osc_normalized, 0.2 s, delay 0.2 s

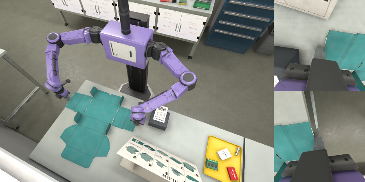R 522 -328 11, 0 0 -100, 4 -100 0, 0. L 500 264 12, 0 0 -100, 3 -100 0, 0. Base. Camera 774 388 958, -47 -21 -86, -38 93 -2

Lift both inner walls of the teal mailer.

[0.001, 0.005, 0.006, 0.000, 0.000, 0.000, 1.00, -0.003, -0.005, 0.004, 0.000, 0.000, 0.000, 1.00, 0.000, 0.000, 0.000]
